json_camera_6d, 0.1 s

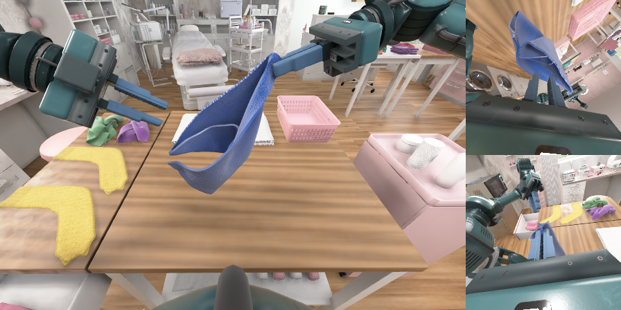R 77 -144 302, -93 33 13, -13 -65 75, 3. L -123 -69 298, 81 29 51, 28 -95 11, 18. Base. Head 0 40. Camera 1279, 0 -77 -64
{"right": {"position": [0.077, -0.144, 0.302], "rotation": [-0.335, -0.684, -0.648, -0.127, -0.649, 0.750], "gripper": 0.003}, "left": {"position": [-0.123, -0.069, 0.298], "rotation": [-0.515, -0.055, 0.855, 0.280, -0.954, 0.107], "gripper": 0.018}, "base": [0.000, 0.000, 0.000], "head": [0.002, 0.700]}

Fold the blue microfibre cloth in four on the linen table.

{"right": {"position": [0.078, -0.154, 0.290], "rotation": [-0.343, -0.684, -0.644, -0.118, -0.649, 0.752], "gripper": 0.000}, "left": {"position": [-0.123, -0.068, 0.299], "rotation": [-0.515, -0.055, 0.855, 0.280, -0.954, 0.107], "gripper": 0.058}, "base": [0.000, 0.000, 0.000], "head": [0.001, 0.699]}
